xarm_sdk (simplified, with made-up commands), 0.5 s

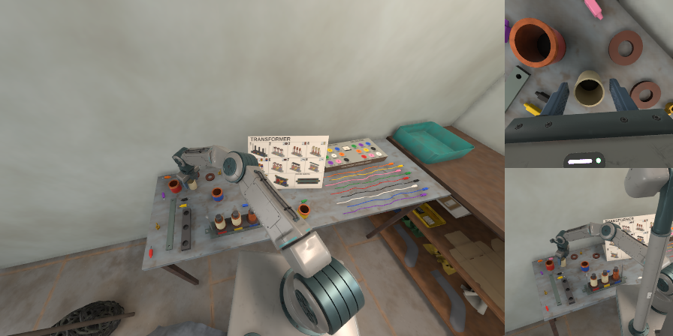R 528 557 48, 8 15 -98, 90 -44 0, 63. Base. Head 6 49. Camera 1 158 810, 66 7 -75, 10 -99 0
arm.set_servo_cartesian([528.4, 556.6, 47.8, 179.9, -9.9, 63.6])
arm.set_gripper_position(487)
base.move(0.0, 0.0, 0.0)
head.move(5.8, 48.7)

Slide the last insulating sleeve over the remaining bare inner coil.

arm.set_servo_cartesian([528.4, 556.5, 47.8, 179.9, -9.9, 63.6])
arm.set_gripper_position(281)
base.move(-0.1, 0.0, 0.0)
head.move(5.9, 48.7)
